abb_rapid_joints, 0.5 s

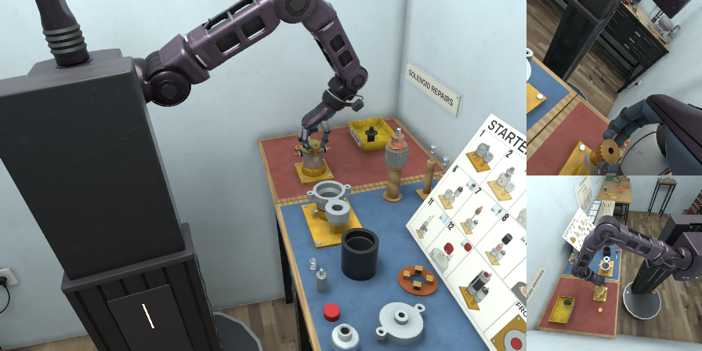R joints 14 120 -93 91 -5 66 14, 75 -502 113, 0 0 -100, 15 99 0, 21, tips 10 22 104, 20 55 105, 5 57 105, -9 36 47, -19 35 43. Torso joints 712. Base. Camera -776 -179 645, 81 -16 -56, -27 -96 -11
MoveAbsJ [13.6,120.5,-92.9,90.7,-5.4,66.4,14.4], vmax, fine, tool0;
g_MoveTo 21.2;
Set_thumb [10.2,22.3,103.6];
Set_index [20.4,55.3,104.6];
Set_middle [5.1,57.0,105.1];
Set_ring [-8.8,35.7,47.3];
Set_little [-18.5,34.9,42.6];
Set_torso [712.1];
Set_base [0.0,0.0,0.0];

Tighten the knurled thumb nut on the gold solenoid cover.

MoveAbsJ [14.0,120.7,-93.5,91.0,-4.5,65.7,14.6], vmax, fine, tool0;
g_MoveTo 3.3;
Set_thumb [13.8,36.9,100.5];
Set_index [19.3,46.3,103.6];
Set_middle [5.2,47.4,102.6];
Set_ring [-8.8,33.6,53.8];
Set_little [-17.8,32.8,48.2];
